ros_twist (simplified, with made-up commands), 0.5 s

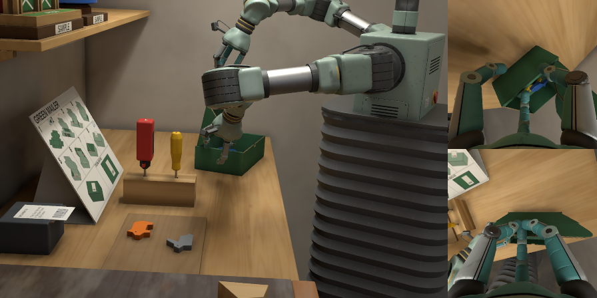R 587 -17 1167, 41 19 -89, -32 -89 -33, 0, tips 0 -8 147, 7 3 148, -5 2 147. L 511 108 943, 44 -34 -83, 90 22 38, 62, tips 0 38 147, 33 -19 147, -37 -15 146. Base. Camera -312 1636 1438, 45 -85 -27, -88 -48 5

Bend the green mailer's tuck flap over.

right_twist: {linear: {x: -0.099, y: -0.017, z: -0.056}, angular: {x: 0.06, y: -0.31, z: -0.05}}
right_gripper: {position: 0.000}
right_thumb: {thumb_x: 0.000, thumb_y: -0.003, thumb_z: 0.000}
right_index: {index_x: 0.000, index_y: 0.000, index_z: 0.000}
right_middle: {middle_x: 0.000, middle_y: 0.000, middle_z: 0.000}
left_twist: {linear: {x: 0.000, y: 0.000, z: 0.000}, angular: {x: 0.00, y: 0.00, z: 0.00}}
left_gripper: {position: 0.060}
left_thumb: {thumb_x: 0.000, thumb_y: 0.000, thumb_z: 0.000}
left_index: {index_x: 0.000, index_y: 0.000, index_z: 0.000}
left_middle: {middle_x: 0.005, middle_y: -0.007, middle_z: 0.000}
cmd_vel: {linear: {x: 0.000, y: 0.000}, angular: {z: 0.000}}
